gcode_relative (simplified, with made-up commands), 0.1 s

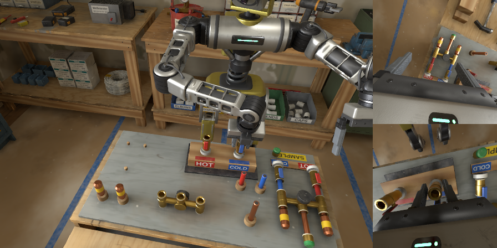R 410 -1 108, -26 0 -97, 2 100 0, 38. L 546 272 265, 36 4 -93, 10 -100 0, 110. Base. Camera 1016 -125 739, -73 -8 -67, -12 99 0

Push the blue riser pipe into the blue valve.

T1 G91 G1 X0.9 Y0.1 Z7.1
